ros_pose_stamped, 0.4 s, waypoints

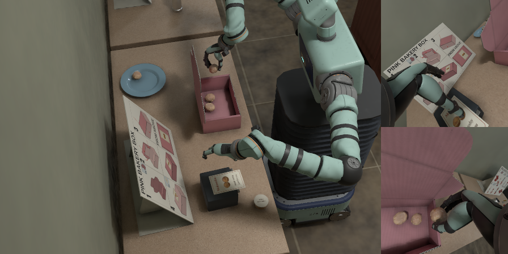R 463 -72 168, 1 21 -98, 76 -64 -13, 34, tips 12 14 105, 18 61 106, 3 60 105. L 506 366 181, 4 -24 -97, -96 26 -10, 81, tips 13 10 103, 18 -89 104, 3 -90 105. Base. Camera 643 1239 1496, -3 -61 -79, -99 12 -6
right_pose: {position: {x: 0.4635, y: -0.0723, z: 0.1678}, orientation: {x: -0.904, y: -0.415, z: -0.046, w: 0.093}}
right_gripper: {position: 0.0338}
right_thumb: {thumb_x: 0.0124, thumb_y: 0.0140, thumb_z: 0.1046}
right_index: {index_x: 0.0180, index_y: 0.0611, index_z: 0.1056}
right_middle: {middle_x: 0.0033, middle_y: 0.0597, middle_z: 0.1052}
left_pose: {position: {x: 0.5064, y: 0.3663, z: 0.1811}, orientation: {x: 0.598, y: -0.793, z: 0.106, w: 0.056}}
left_gripper: {position: 0.0806}
left_thumb: {thumb_x: 0.0127, thumb_y: 0.0104, thumb_z: 0.1033}
left_index: {index_x: 0.0178, index_y: -0.0890, index_z: 0.1043}
left_middle: {middle_x: 0.0034, middle_y: -0.0895, middle_z: 0.1053}
base: {forward: 0.0000, left: 0.0000, turn_left: 0.000}

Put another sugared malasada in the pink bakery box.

right_pose: {position: {x: 0.4434, y: -0.0345, z: 0.0834}, orientation: {x: -0.914, y: -0.394, z: -0.034, w: 0.090}}
right_gripper: {position: 0.0310}
right_thumb: {thumb_x: 0.0131, thumb_y: 0.0163, thumb_z: 0.1045}
right_index: {index_x: 0.0179, index_y: 0.0596, index_z: 0.1054}
right_middle: {middle_x: 0.0033, middle_y: 0.0587, middle_z: 0.1052}
left_pose: {position: {x: 0.5063, y: 0.3663, z: 0.1812}, orientation: {x: 0.598, y: -0.793, z: 0.107, w: 0.056}}
left_thumb: {thumb_x: 0.0127, thumb_y: 0.0103, thumb_z: 0.1033}
